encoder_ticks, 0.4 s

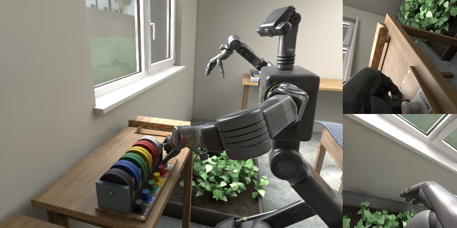R joints 117 98 -74 123 -100 99 -136, 330 -470 305, 0 0 -100, 91 -42 0, 96, tips 15 -12 123, 21 106 124, 4 106 125, -13 107 122, -28 104 102. L joints 101 69 -123 122 76 -17 -45, 440 198 50, 57 -2 -82, 1 100 -2, 20, tips 15 -23 124, 15 -71 126, 6 -44 71, -10 -41 64, -22 -40 58. Torso joints 256. Base. Camera 191 988 534, 26 -91 -33, -96 -28 1
3380,3159,1202,3444,914,3176,502,96,15,-12,123,21,106,124,4,106,125,-13,107,122,-28,104,102,3202,2827,653,3432,2908,1857,1535,20,15,-23,124,15,-71,126,6,-44,71,-10,-41,64,-22,-40,58,256,0,0,2048

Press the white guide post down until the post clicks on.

3380,3159,1202,3444,914,3176,503,96,15,-12,123,21,106,124,4,106,125,-13,107,122,-28,104,102,3215,2827,662,3431,3122,1868,1341,19,15,-22,124,15,-71,126,6,-43,74,-10,-40,66,-21,-40,59,256,0,0,2048
